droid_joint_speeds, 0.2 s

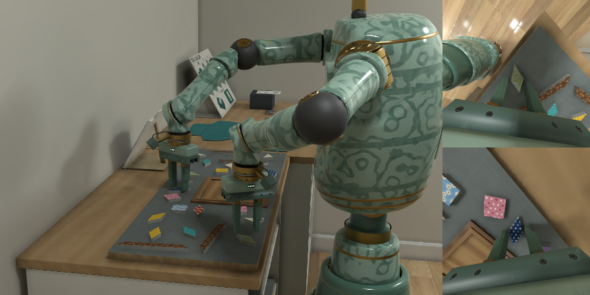R joints 96 -4 -125 60 128 -70 20, 526 7 42, 1 0 -100, 85 -52 0, 35. L joints 75 76 -100 134 89 -85 22, 303 309 56, 0 -1 -100, 91 42 0, 35. Torso joints 348. Base. Camera 179 1568 594, 14 -95 -27, -99 -15 1

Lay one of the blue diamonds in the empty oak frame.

[-0.02, 0.00, 0.00, 0.00, -0.02, 0.01, 0.00, 0.68, 0.00, 0.00, 0.00, 0.00, 0.00, 0.00, 0.00, 0.68, 0.000, 0.000, 0.000, 0.00]
